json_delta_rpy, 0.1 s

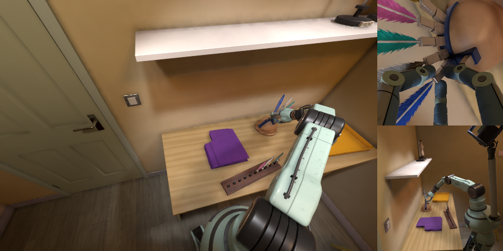R 438 -647 139, 68 -10 -73, -26 90 -36, 14, tips 0 -16 146, 11 7 147, -13 9 146. Base. Camera 42 179 834, 60 -26 -76, -40 -92 0

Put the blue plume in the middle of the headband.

{"arm": {"position": {"x": -0.4, "y": -0.6, "z": 4.1}}}
